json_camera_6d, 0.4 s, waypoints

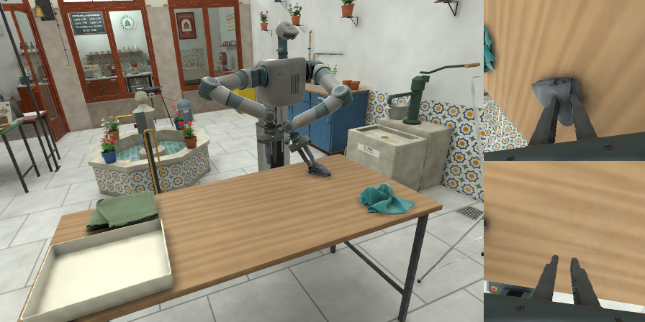R 163 1 1553, 8 92 39, -93 21 -31, 24. L 412 21 1643, 53 85 0, -63 39 67, 24. Base. Camera 728, -7 -92 -39
{"right": {"position": [0.163, 0.001, 1.553], "rotation": [0.367, 0.338, -0.867, -0.927, 0.209, -0.311], "gripper": 0.024}, "left": {"position": [0.412, 0.021, 1.643], "rotation": [-0.569, 0.357, -0.741, -0.630, 0.390, 0.672], "gripper": 0.024}, "base": [0.000, 0.000, 0.000]}

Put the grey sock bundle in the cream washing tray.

{"right": {"position": [0.163, 0.001, 1.553], "rotation": [0.367, 0.338, -0.867, -0.927, 0.210, -0.311], "gripper": 0.024}, "left": {"position": [0.415, 0.020, 1.640], "rotation": [-0.573, 0.350, -0.741, -0.631, 0.389, 0.671], "gripper": 0.024}, "base": [0.000, 0.000, 0.000]}
